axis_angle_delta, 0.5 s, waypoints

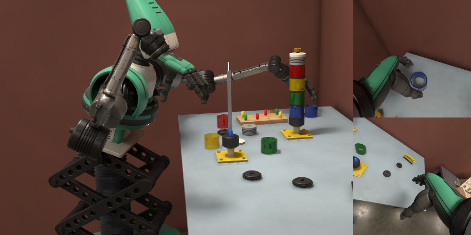R 379 -400 280, 0 0 -100, 100 0 0, 96, tips 15 -12 123, 21 106 124, 4 106 125, -13 107 122, -28 104 102. L 737 441 71, 41 -23 -88, -49 -87 0, 84, tips 15 3 124, 23 -96 125, 6 -96 125, -10 -40 66, -21 -39 60. Base. Camera 671 -1636 580, -24 93 -27, 97 23 -6

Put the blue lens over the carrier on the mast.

right position: 0.0 0.0 0.0; thumb: 0.0 0.0 0.0; index: 0.0 0.0 0.0; ring: 0.0 0.0 0.0
left position: 0.8 -0.7 -1.2; rotation: 0.86 0.45 0.26 0.5; gripper: 7.4; thumb: 0.0 -0.5 0.0; index: 0.0 0.6 0.0; middle: 0.0 0.5 0.0; little: 0.0 0.0 0.0
base: 0.0 0.0 0.0
